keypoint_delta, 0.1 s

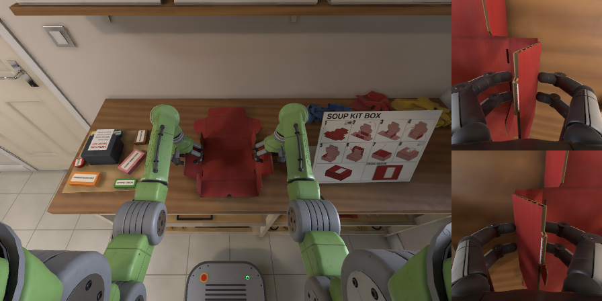R 172 683 430, -15 99 0, -99 -15 -1, 37, tips 18 -23 130, 18 30 131, -18 30 131, -18 -24 130. L -151 685 427, 15 99 0, -99 15 -1, 36, tips 18 23 130, 18 -29 131, -18 -29 131, -18 23 130. Base. Head 0 55. Camera 746, 0 82 57, 100 0 0

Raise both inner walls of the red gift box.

R512471502505501501496499501t500497501i500500500m500500500r500495501 L489472502496501501505499501t500503501i500500500m500500500r500505501 B500500500
